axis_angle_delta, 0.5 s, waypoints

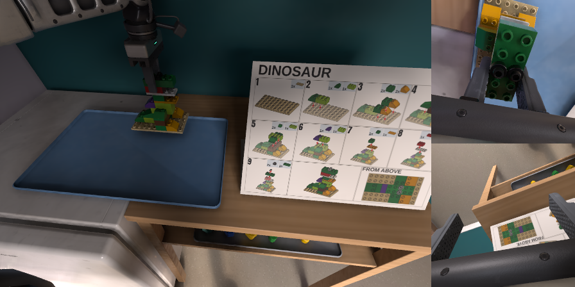R 267 -302 233, 0 0 -100, 0 100 0, 110. L 547 306 162, 0 1 -100, -99 -15 0, 31. Base. Head 15 46. Camera 118 21 433, 67 18 -72, 26 -97 0

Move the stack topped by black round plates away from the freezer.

right position: 0.0 0.0 0.0
left position: 5.5 -15.3 0.3; gripper: 0.0
base: 0.0 0.0 0.0
